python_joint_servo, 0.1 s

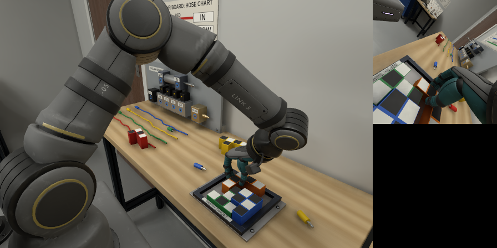R joints -11 36 -38 104 61 77 -142, 442 -31 39, 3 3 -100, 9 100 4, 25, tips 9 21 106, 18 58 107, 4 60 108. Torso joints 505. Base. Camera 67 -313 407, 56 72 -42, 78 -62 -3
arm.servo_j([-0.191, 0.629, -0.670, 1.820, 1.067, 1.336, -2.477])
arm.gripper.move(0.025)
arm.move_thumb(0.009, 0.021, 0.106)
arm.move_index(0.018, 0.058, 0.107)
arm.move_middle(0.004, 0.060, 0.108)
torso.move(0.505)
base.move(0.000, 0.000, 0.000)

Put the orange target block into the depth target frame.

arm.servo_j([-0.194, 0.620, -0.673, 1.820, 1.061, 1.340, -2.470])
arm.gripper.move(0.036)
arm.move_thumb(0.011, 0.014, 0.105)
arm.move_index(0.018, 0.064, 0.106)
arm.move_middle(0.004, 0.066, 0.106)
